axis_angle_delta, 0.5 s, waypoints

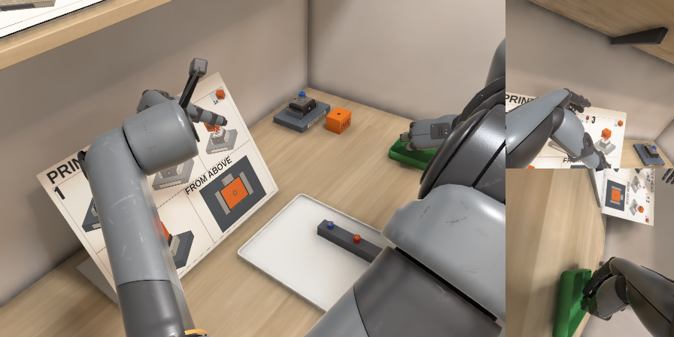R 334 -382 38, 47 -60 -65, 79 61 1, 6, tips 17 34 124, 24 57 125, 6 56 125, -14 43 56. L 557 106 308, 16 -81 -56, -99 -16 -5, 96, tips 17 13 122, 29 -106 123, 6 -107 125, -18 -107 121. Base. Camera 56 504 684, 53 -57 -63, -77 -63 -7

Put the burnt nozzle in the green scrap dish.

right position: -0.3 0.2 0.6; gripper: 2.8; thumb: 0.0 -1.2 0.0; index: 0.1 1.4 0.0; middle: 0.0 1.6 -0.1; ring: 0.0 -0.1 0.5
left position: 0.0 0.0 0.0
base: 0.0 0.0 0.0
